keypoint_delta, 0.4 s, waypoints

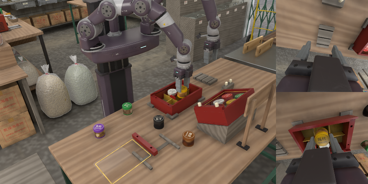R 193 623 1036, -1 100 0, -77 -1 -64, 50. L 404 588 1294, 0 100 -1, -77 0 -64, 74. Base. Camera 731, -3 52 85, 100 7 0

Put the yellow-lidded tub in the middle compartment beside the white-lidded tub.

R500540500496500497504500503 L498500499503501502503498502 B500500500
